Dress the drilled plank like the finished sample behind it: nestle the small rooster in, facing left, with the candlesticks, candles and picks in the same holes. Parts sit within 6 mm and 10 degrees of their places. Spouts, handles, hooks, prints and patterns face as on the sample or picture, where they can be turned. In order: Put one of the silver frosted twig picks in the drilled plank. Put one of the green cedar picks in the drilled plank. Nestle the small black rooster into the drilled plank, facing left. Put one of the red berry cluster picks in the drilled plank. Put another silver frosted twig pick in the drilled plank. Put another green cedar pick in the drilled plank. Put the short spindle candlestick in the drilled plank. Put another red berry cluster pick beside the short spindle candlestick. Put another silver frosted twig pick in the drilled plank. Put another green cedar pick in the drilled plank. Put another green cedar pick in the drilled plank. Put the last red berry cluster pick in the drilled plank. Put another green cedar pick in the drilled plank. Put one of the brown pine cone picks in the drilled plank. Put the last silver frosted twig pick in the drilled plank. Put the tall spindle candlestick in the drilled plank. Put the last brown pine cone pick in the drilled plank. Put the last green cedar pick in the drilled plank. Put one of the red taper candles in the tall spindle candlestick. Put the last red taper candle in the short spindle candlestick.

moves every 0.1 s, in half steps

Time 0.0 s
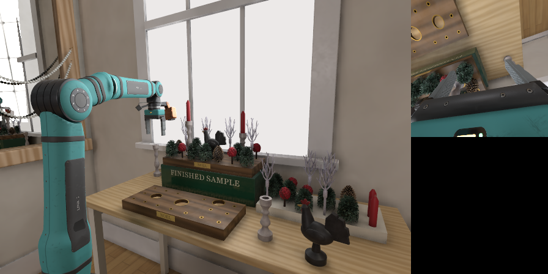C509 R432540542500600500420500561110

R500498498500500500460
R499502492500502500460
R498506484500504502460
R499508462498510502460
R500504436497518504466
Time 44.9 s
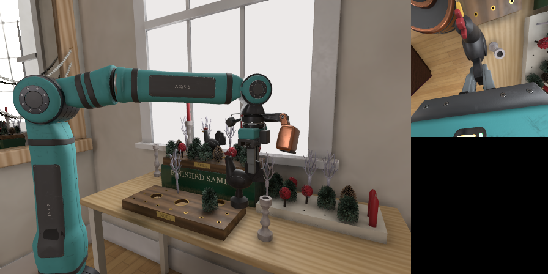C509 R530551410501600499555500584014

R396474583502492500500
R398476587502492500500
R401482592
R403488594
R406494599
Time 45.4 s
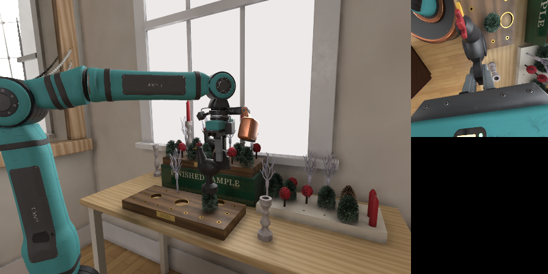C509 R508547429501600500550500586014

R410500601500500502500
R414510604
R418522604
R424538603
R433554598
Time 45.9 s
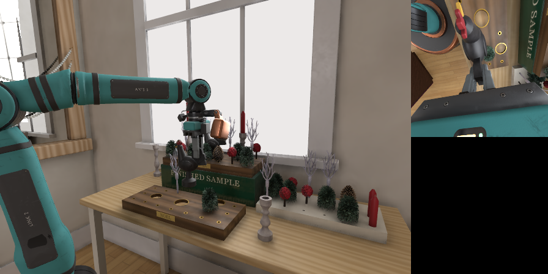C509 R489551451501600499550501586014

R447572584
R461584564
R477580539
R489568519
R495550507502500500500
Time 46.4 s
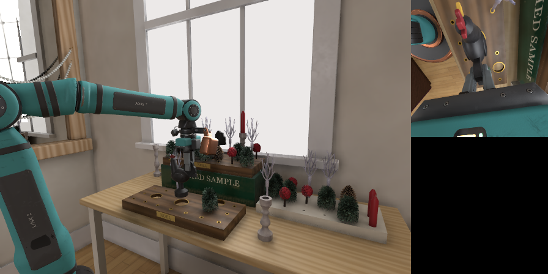C509 R481567464500600499550500586014

R498536502
R498520500
hold
hold
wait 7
R500498498
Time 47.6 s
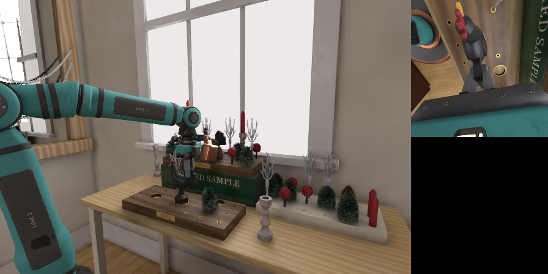C509 R481573465500600500550500586014

hold
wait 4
R498498500
R498502500
R498504498
R498508498
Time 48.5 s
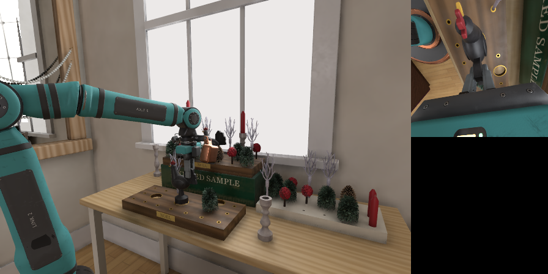C509 R481573465500600500550500586014

R498510498
R498510500
R498510500
R500512500
R498512498
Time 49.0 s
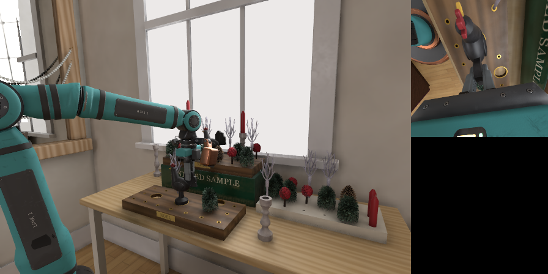C509 R481576465500600500550500586014

hold
hold
hold
hold
R500498500500500500526
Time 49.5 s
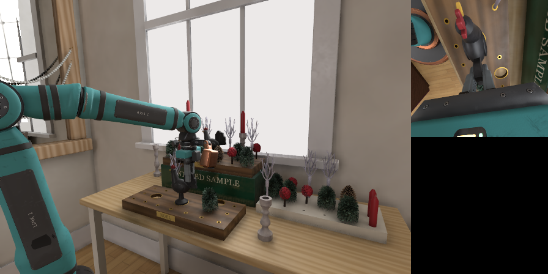C509 R481577464500600500550500586014

hold
hold
hold
hold
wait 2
R498488498
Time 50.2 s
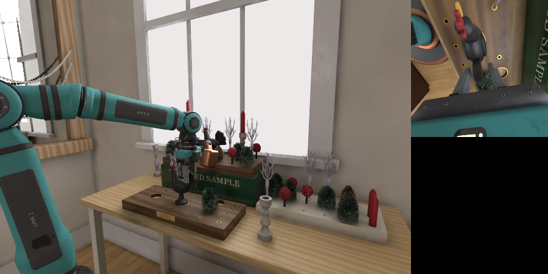C509 R481577465500600500550500586040

R498474498
R498450498
R501432496
R508422487500502500500
R520424472500504500500
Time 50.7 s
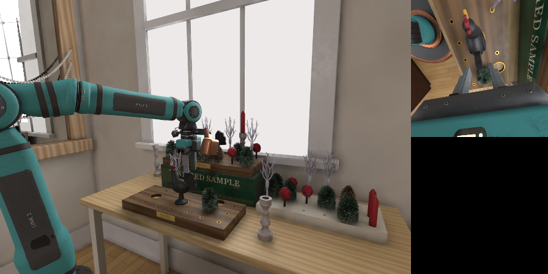C509 R482565463500600500551500586040

R539436449502508502500
R558452427502512502500
R576468413503516504500
R588478411501518504500
R596490414501520504500
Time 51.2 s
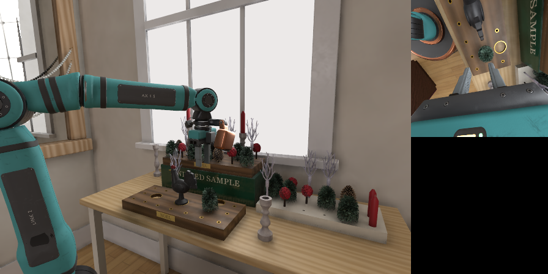C509 R497556447497600502560500580040

R603496421501522504500
R608504433503524504500
R614510444503526504500
R620514461504526503500
R622518476504526503500
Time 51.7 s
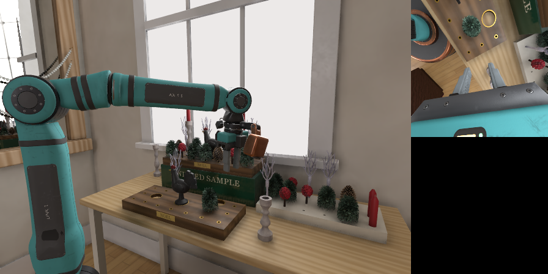C509 R522558435494600506574500568040

R624522494504526503500
R622526508506524503500
R620530526506524503500
R614530539506524503500
R608532552504522503500
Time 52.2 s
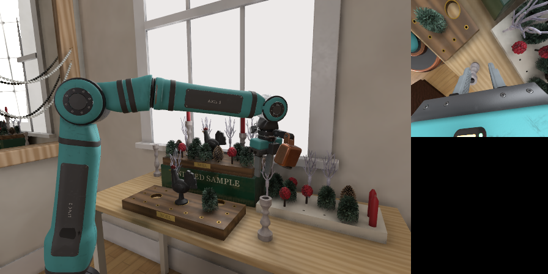C509 R549565439493599511585500553040

R605534560504520503500
R598540567504518501500
R592542570506518501500
R576544566504516501500
R561544556504512501500
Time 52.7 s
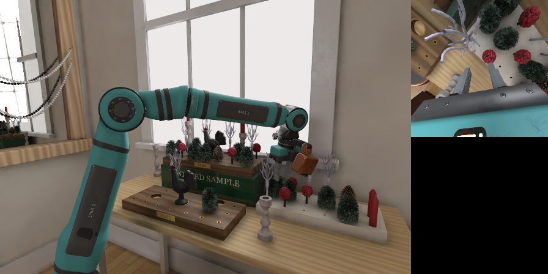C509 R570574454493599515591501541040

R539538539
R521528523502504498500
R509514509
R502504502
hold
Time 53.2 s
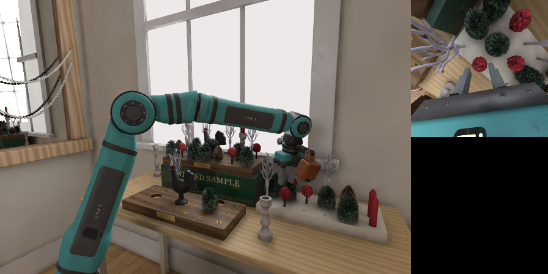C509 R575580458494598516592500538040

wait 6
R496496499
hold
hold
R496504499500500500511
R496512499
R496526501
R498536502
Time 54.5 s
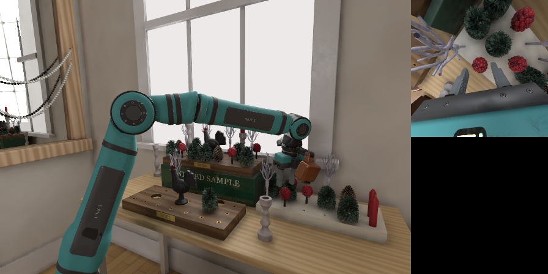C509 R574582458493598516592500538051

R498542500
R498538500
R496530499
R496520499
R498512500
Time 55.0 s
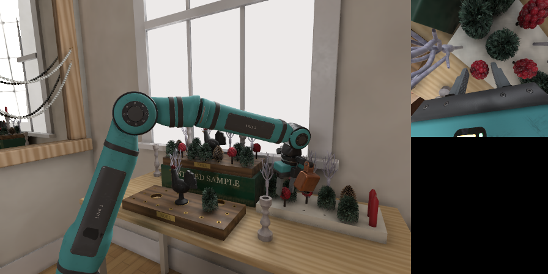C509 R574590458493598516592500538051

hold
hold
hold
R496496499500500500486
hold
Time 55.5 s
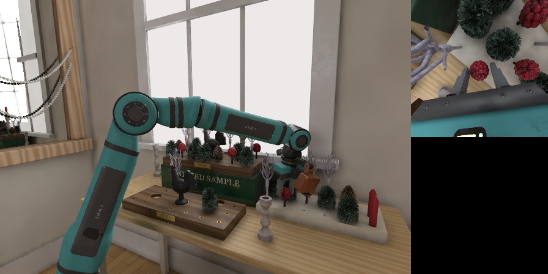C509 R574591458493598516592500538041

hold
hold
R498496500500500500495
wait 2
R498488500
R498476500
R496462499
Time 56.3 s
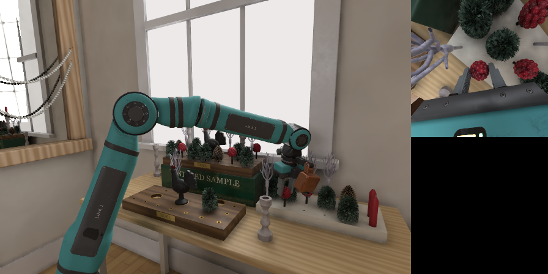C509 R574590458493598516592500538041

R496454499
R496442497
R497432496
R492414485
R484400472500502500500
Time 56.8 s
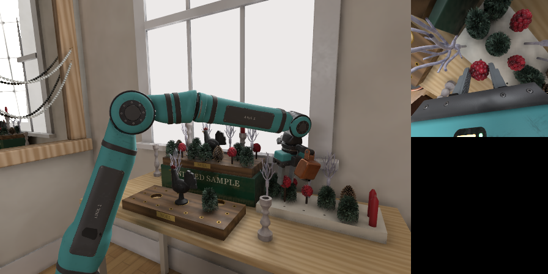C509 R574577457493598516592500538041

R472396450500504500500
R461402430500506500500
R450416417500508500500
R441428410500510500500
R429444408500512500500
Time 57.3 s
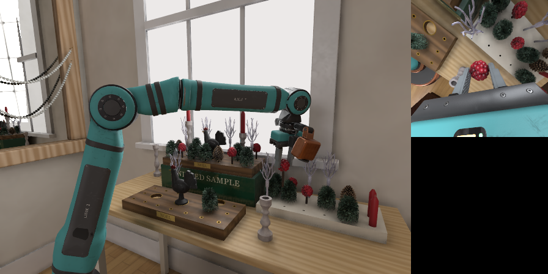C509 R566557443494598517594500533041

R421454409500512500500
R410466414500514500500
R401474425498514500500
R391484439498516502500
R383492454498516502500
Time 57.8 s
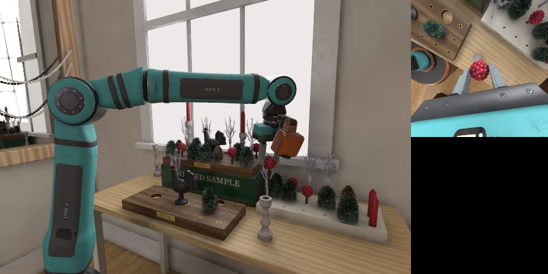C509 R546550425496598517597499523041

R376504474500518500500
R374514492500516500500
R375522512500516500500
R380530527498514502500
R386538540500514502500
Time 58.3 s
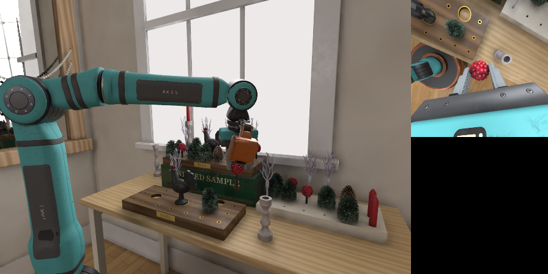C509 R520554423498598517599500510041

R391546548500512500500
R398554553500512500500
R406562556500510500500
R421572550500508500500
R438578542
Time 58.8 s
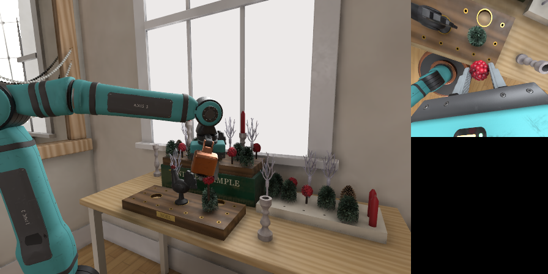C509 R498567435500599517600500502041

R460572527502502500500
R480562516
R491546505
R496532501
R498518500
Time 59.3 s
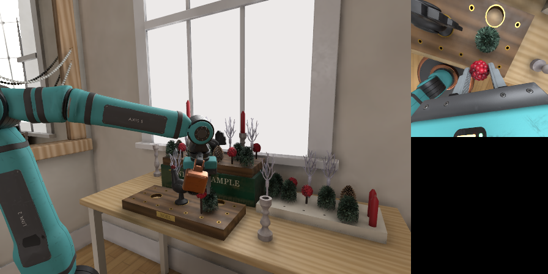C509 R493580438500598518600500501041

hold
hold
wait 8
R500500498
R500502498
R498504498
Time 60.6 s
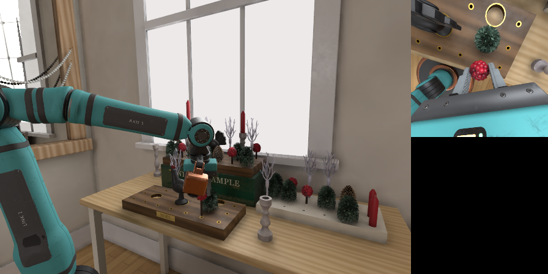C509 R493582438500598518600500501041

R498506498
R498506498
R498510500
R498510500
R498512500
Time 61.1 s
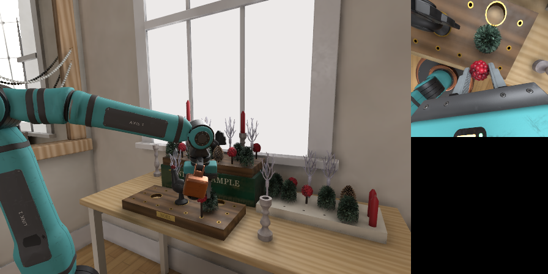C509 R493584438500598518600500501041

R498512498
R498512498
R498512500
R498510500
R498512500
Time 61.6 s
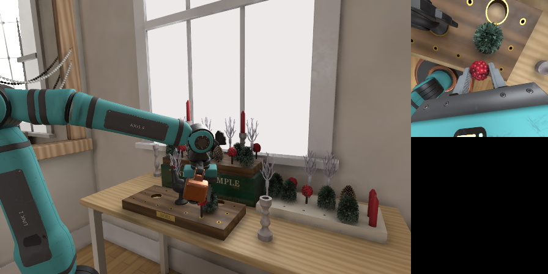C509 R493587438500598518600500501041

R498512498
R498512498
R498510500
R498508500
hold
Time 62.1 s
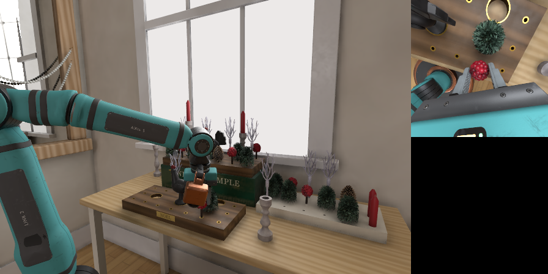C509 R493590438500598518600500501041

hold
hold
R500498498500502500510
hold
hold
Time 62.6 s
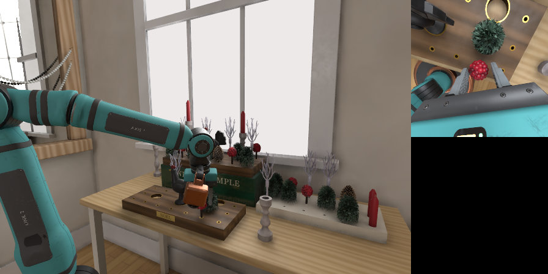C509 R493590438500598518600500500051

R498498500
hold
hold
hold
R498488500
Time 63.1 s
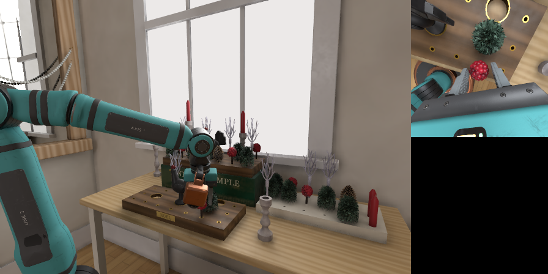C509 R493590438500598518600500500051

R498474500
R500452498
R506434497
R529418496504502499500
R551414493506506499500
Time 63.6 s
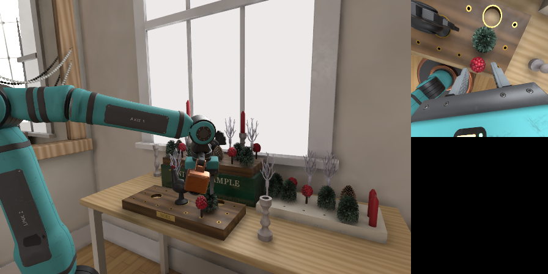C509 R496578438501598519600500499051

R578418490510512499500
R594424490514516500500
R606432492516518500500
R612440494516518498500
R615446499517520496500
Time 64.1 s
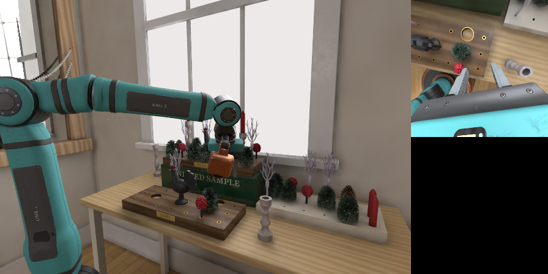C509 R518562437503596528599500487051

R616452505519520496500
R618456509519520494500
R619460516519520494500
R618464520519522494500
R617468527519522492500
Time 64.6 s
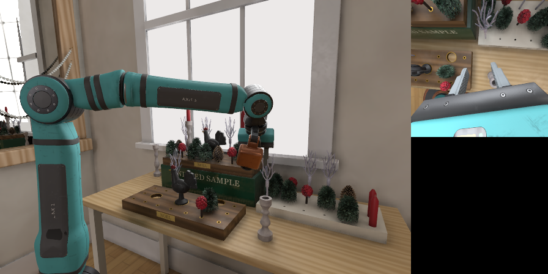C509 R544553440512591540596500472051

R617472531519522492500
R616476537519522490500
R616484541519522490500
R615490547519522490500
R612498553519522490500
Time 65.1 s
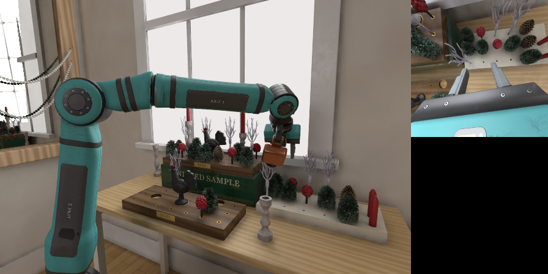C509 R571550449524583550590500456051

R609506559519522490500
R605518562518522488500
R601532564516520488500
R589552562513518490500
R575568556511516491500
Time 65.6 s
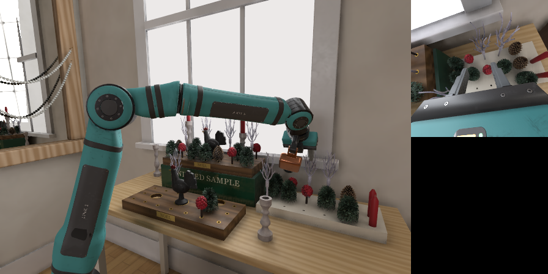C509 R594557463538575555582500443051

R553578543509512493500
R533576528
R514560514503504496500
R505542507
R500520502
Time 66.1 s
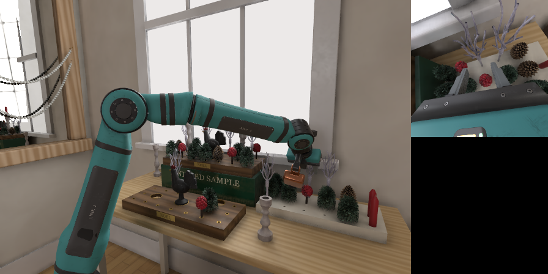C509 R600571468542572555579500439051

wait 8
R496496499
hold
hold
R499502504500500500479
R505510511
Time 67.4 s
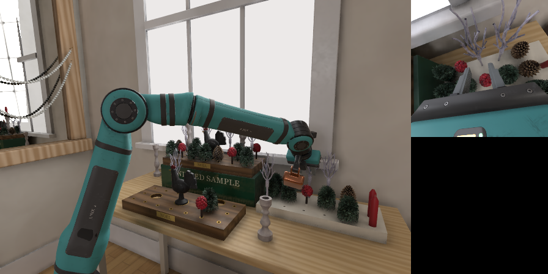C509 R600572468542572555579500439030

R514524520
R521534527
R524542533
R526544536
R522538533
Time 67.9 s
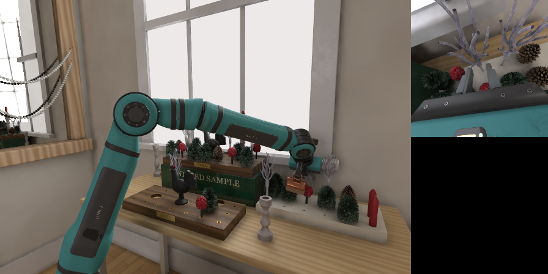C509 R605581475542572555579500439030

R519534527
R514524520
R510516515
R505508509
hold
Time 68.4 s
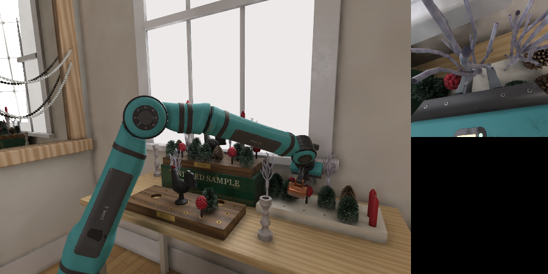C509 R608586479542572555579500439030

hold
hold
R498496500500500500479
hold
hold
hold
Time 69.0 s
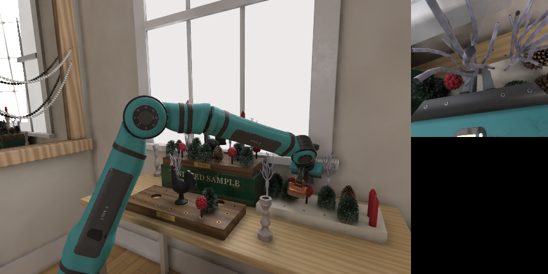C509 R608586479542572555579500439012

hold
R498496500500500498496
hold
hold
R498496500500500500500
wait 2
R496486499
R496474499
R496460499
R498450500
